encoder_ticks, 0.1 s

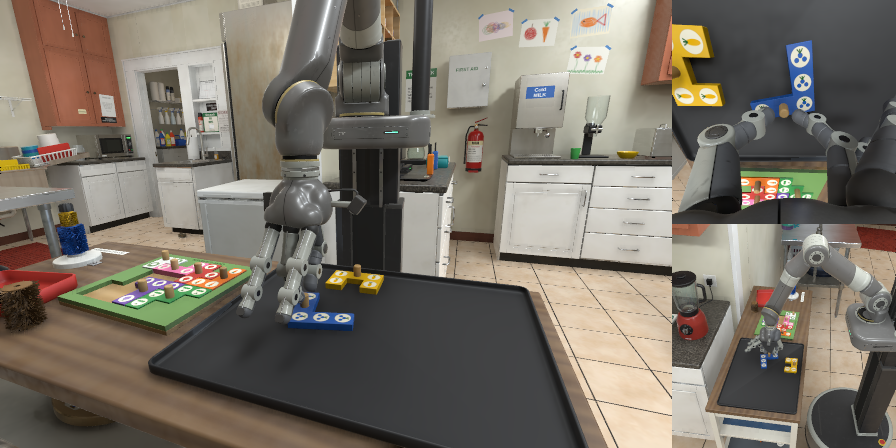R joints -9 46 -12 113 19 24 -23, 560 -12 54, 5 0 -100, 99 -10 5, 23, tips 0 -25 175, 30 124 157, 0 21 178, -30 121 160. Torso joints 903. Base. Camera 1046 170 292, -94 -24 -25, -24 97 -3
1943,2576,1908,3330,2266,2318,1790,23,0,-25,175,30,124,157,0,21,178,-30,121,160,903,0,0,2048

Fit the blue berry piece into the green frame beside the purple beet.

1949,2589,1916,3327,2272,2304,1791,15,0,-22,175,30,124,157,0,16,178,-30,125,157,903,0,0,2048
